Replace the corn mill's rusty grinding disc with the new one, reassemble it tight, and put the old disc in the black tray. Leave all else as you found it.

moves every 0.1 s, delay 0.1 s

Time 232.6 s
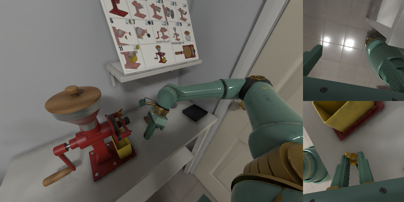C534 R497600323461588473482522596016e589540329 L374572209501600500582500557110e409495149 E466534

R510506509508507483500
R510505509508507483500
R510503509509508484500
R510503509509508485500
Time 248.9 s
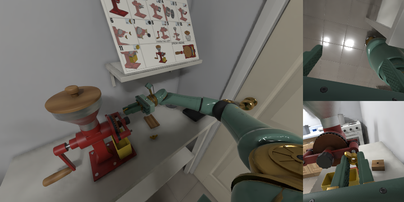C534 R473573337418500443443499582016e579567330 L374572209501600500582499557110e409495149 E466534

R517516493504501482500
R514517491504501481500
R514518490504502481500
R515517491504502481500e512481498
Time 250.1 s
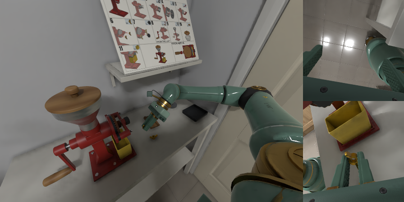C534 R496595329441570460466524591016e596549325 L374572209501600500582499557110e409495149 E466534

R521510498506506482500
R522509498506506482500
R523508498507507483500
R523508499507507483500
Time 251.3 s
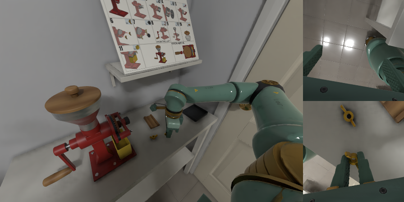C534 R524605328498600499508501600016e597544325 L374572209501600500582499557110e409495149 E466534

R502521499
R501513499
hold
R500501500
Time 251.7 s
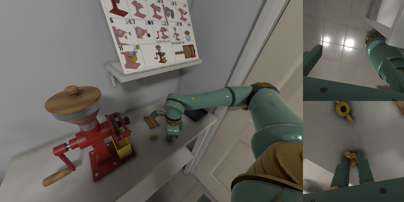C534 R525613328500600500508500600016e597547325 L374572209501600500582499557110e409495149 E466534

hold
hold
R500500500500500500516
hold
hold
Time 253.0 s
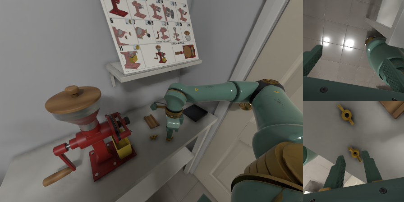C534 R522602328494600496512504599035e598543325 L374572209501600500582499557110e409495149 E466534

R478498499489509513500
R478497498488509513500
R479496498488509513500
R479495499488509512500
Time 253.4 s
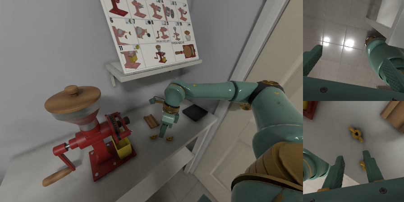C534 R512600327472594480523527594035e598545324 L374571209501600500582499557110e409495149 E466534

R479493500487509512500
R480493500486509512500
R481492500486508512500
R481490500486508511500
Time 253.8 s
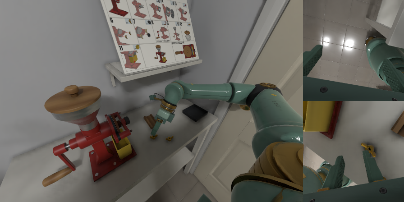C534 R504597327456584469528546584035e598547324 L374571209501600500582499557110e409495149 E466534

R481489501486508511500
R482489501485507511500
R484488501485506510500
R484487502484506510500
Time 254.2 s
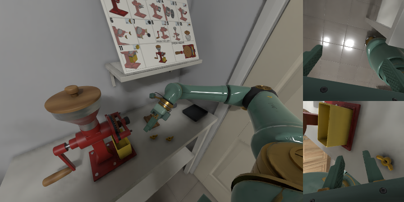C534 R495592327438566457528569567035e596550325 L374571209501600500582499557110e409495149 E466534

R485486503484506510500
R486485503484505510500
R486485504484504510500
R487485504484504509500
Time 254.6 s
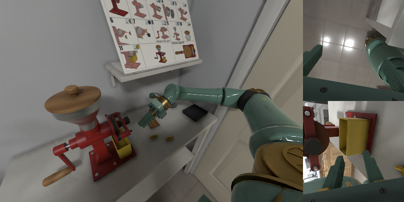C534 R489586329427545449521586546035e593554326 L374571209501600500582499557110e409495149 E466534

R488485505483504509500e492507503
R489483506483503509500
R490483506483502509500
R491484506483502509500
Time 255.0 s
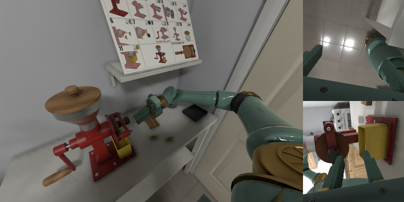C534 R484579332420521444510597522035e590558328 L374572209501600500582499557110e409495149 E466534

R490484506484502509500
R488487501487501507500
R485492494493500503500
R487497492497500501500
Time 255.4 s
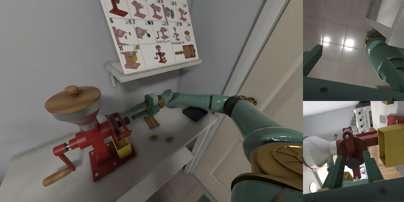C534 R479574333418500443500600501035e585562329 L374572209501600500582499557110e409495149 E466534

R493499495
hold
hold
hold
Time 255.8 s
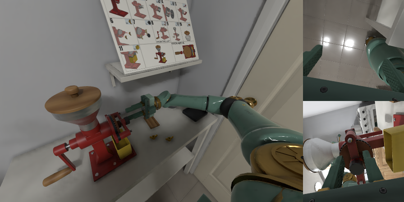C534 R476573331418499443499600500035e584563329 L374572209501600500582499557110e409495149 E466534

R492499494
R484499488
R481499486
R483499488
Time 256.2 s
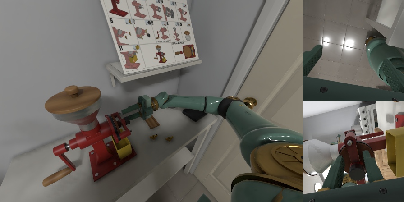C534 R471573327418499443500600500035e581564330 L374572209501600500582499557110e409495149 E466534

R490499492
R496500496
R499500499
hold
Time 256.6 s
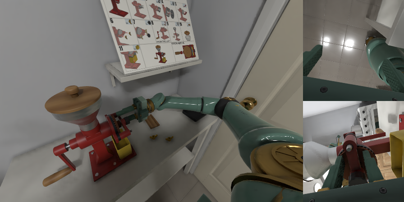C534 R468573325418499443500600500035e580565330 L374572209501600500582499557110e409495149 E466534

R500499500500500500465
hold
hold
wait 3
R508499505
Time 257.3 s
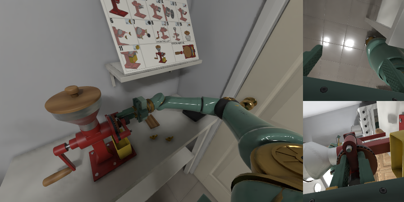C534 R467573325418499443500600499018e579565330 L374572209501600500582499557110e409495149 E466534

R516499510
R521500514
R522500515
R523500515
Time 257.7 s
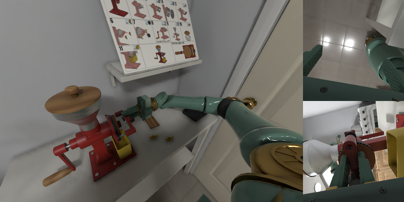C534 R474573330418499443500600499018e584563329 L374572209501600500582499557110e409495149 E466534

R524501514502500499500
R523504506506500497500
R521509496511499494500
R518512489514499492500
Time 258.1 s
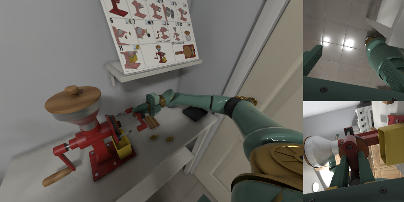C534 R484575334418506443503600506018e591560327 L374572209501600500582499557110e409495149 E466534

R517513488516499491500
R517513487516498491500
R518513488515497491500
R519512489515497491500
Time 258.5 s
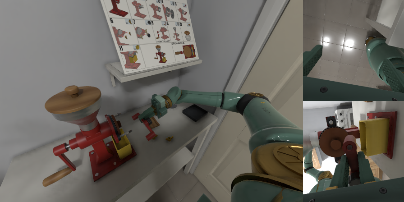C534 R491581329421530446515594530018e598554323 L374572209501600500582499557110e409495149 E466534

R519512490515496490500
R519511492515496490500
R519511494515495490500
R520510497514495490500
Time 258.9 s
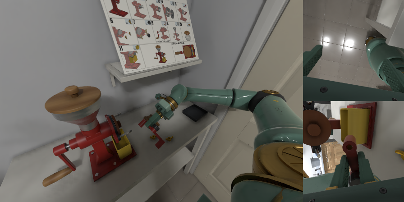C534 R498586325429550451525583549018e602551321 L374572209501600500582499557110e409495149 E466534

R519510499514495490500
R519509501514494490500
R519508503514494490500
R519507506513494489500
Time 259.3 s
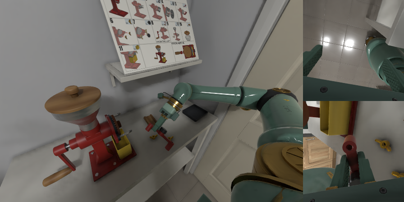C534 R508592325443572461531563571018e606548318 L374572209501600500582499557110e409495149 E466534

R518507508513494489500
R517506511513493489500
R517505513513492488500
R517503515512492488500
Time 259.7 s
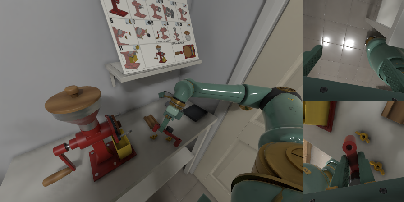C534 R515595329459587472532542585018e605547319 L374572209501600500582499557110e409495149 E466534

R517502516512493488500e494495505
R517501517512492487500e494493506
R517500517511492487500
R517499518510492487500
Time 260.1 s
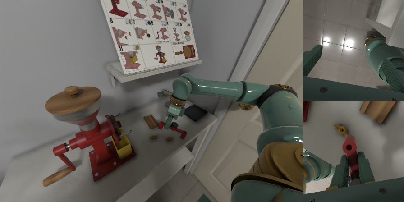C534 R523597336478596485528520594018e603544321 L374572209501600500582499557110e409495149 E466534

R517499518510492487500
R516505515509493488500
R512513512507494490500
R507520507504496494500
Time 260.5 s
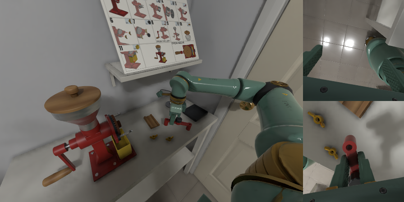C534 R530598344496600498519503598018e600544323 L374571209501600500582499557110e409495149 E466534

R503523502
R501519499500500499500
R500511499
R499504500
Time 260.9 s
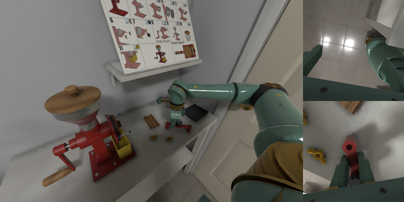C534 R531607345500600500517500598018e600546323 L374571209501600500582499557110e409495149 E466534

R500501499
hold
hold
R500501499500500500516
hold
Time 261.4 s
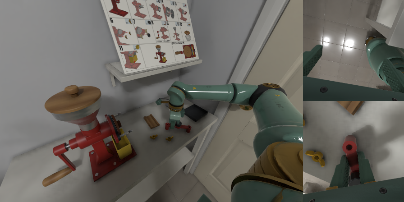C534 R531608345500600500517500598018e600546323 L374572209501600500582499557110e409495149 E466534

hold
hold
R501493500
R501482500
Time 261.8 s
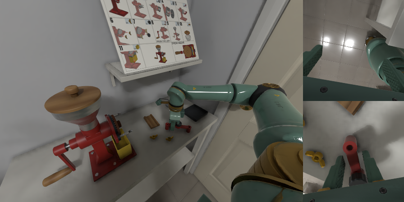C534 R531608345500600500517500598034e600546323 L374572209501600500582499557110e409495149 E466534

R500471500
R500464500
R495466498498502503512
R486476494496506508500
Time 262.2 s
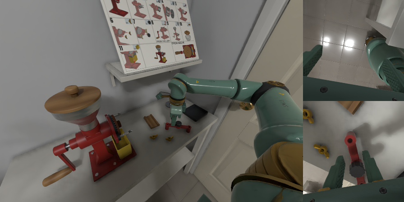C534 R531597345499600501517500598034e600543323 L374572209501600500582499557110e409495149 E466534

R480487491495509512500
R478496489493510514500
R477501489492511515500
R477502490492511515500
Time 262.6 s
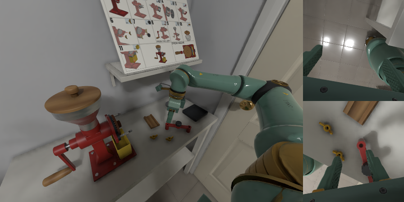C534 R522590341481598493529512595046e601544322 L374572209501600500582499557110e409495149 E466534

R477501490491511515500
R477499490491510515500
R478498490490510515500
R478497490489510515500
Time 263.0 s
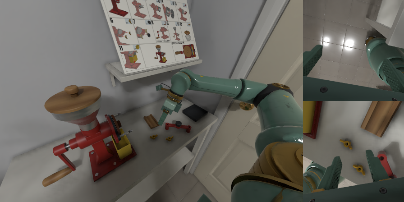C534 R512590337460590485539531587046e603546321 L374572209501600500582499557110e409495149 E466534

R479497490489510514500
R480496490489509514500
R480494490488509514500
R481493491487508514500
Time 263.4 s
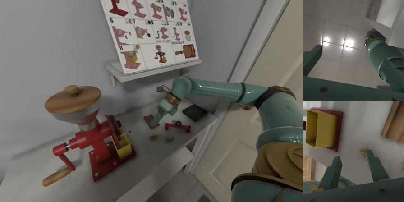C534 R503589333440577478541553574046e604548320 L374572209501600500582499557110e409495149 E466534

R482493491487508513500
R482492492487508513500
R483491492486507513500
R484491492486506513500
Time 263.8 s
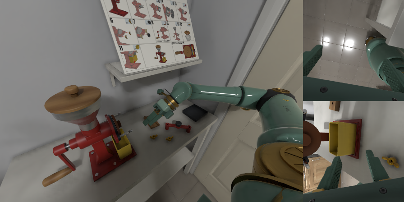C534 R496586330426562474538571559046e605549319 L374571209501600500582499557110e409495149 E466534

R485491492486506513500
R486490492486505513500e499503500
R487489493485504513500
R488488494485504512500
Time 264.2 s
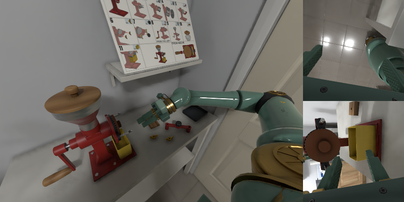C534 R489582326413538469526589537046e604552319 L374572209501600500582499557110e409495149 E466534

R489488494484503512500
R490487494484502512500
R490488494485502512500
R490488493485502512500
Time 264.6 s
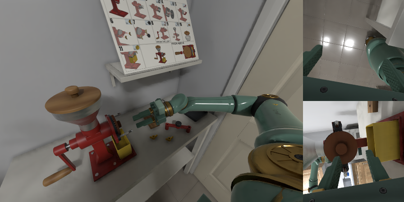C534 R485577324407517466512598517046e603555320 L374572209501600500582499557110e409495149 E466534

R488490493488501509500
R483494493494500505500
R484497494498500502500
hold
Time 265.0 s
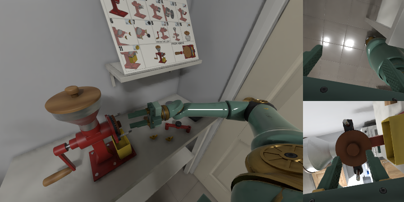C534 R479573321406500466500600500046e599562321 L374572209501600500582499557110e409495149 E466534

R499499499
hold
hold
R493500497
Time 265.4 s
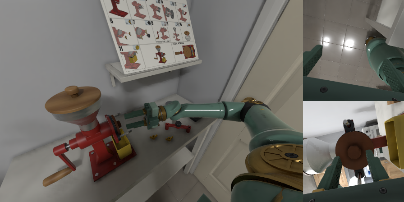C534 R477573321406500467500600500046e598563322 L374572209501600500582499557110e409495149 E466534

R486500495
R484500494
R487500495
R492500497
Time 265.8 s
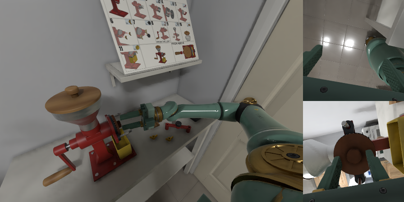C534 R472573319406500466500600500046e594565323 L374572209501600500582499557110e409495149 E466534

R496500498
hold
hold
R501499500500500500460
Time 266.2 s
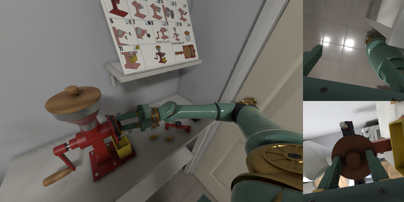C534 R470574318406500466500600500046e592566324 L374572209501600500582499557110e409495149 E466534

R501499500500500500460
R500499500500500500460
hold
hold
hold
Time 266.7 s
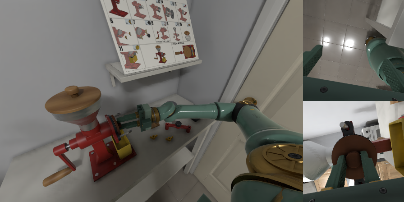C534 R470574318406500466500600500028e592565324 L374572209501600500582499557110e409495149 E466534

R510499506
R520500513
R527500518
R531500521501500500500
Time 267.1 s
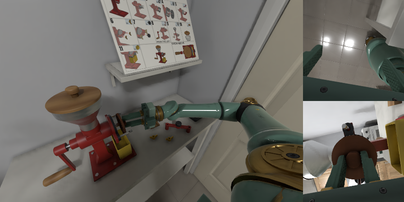C534 R477574323406500466500600500028e597563322 L374572209501600500582499557110e409495149 E466534

R534503524504501495500
R537506527508503490500
R538507527511504487500
R539508527512504486500
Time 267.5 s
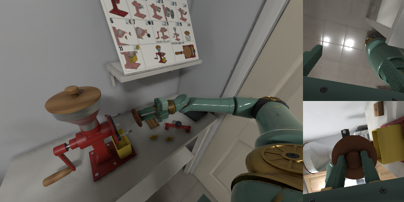C534 R492576334406515471513599510028e606554317 L374572209501600500582499557110e409495149 E466534

R539509527512503485500
R539509527512502484500
R539509526512502484500
R539509525511502485500
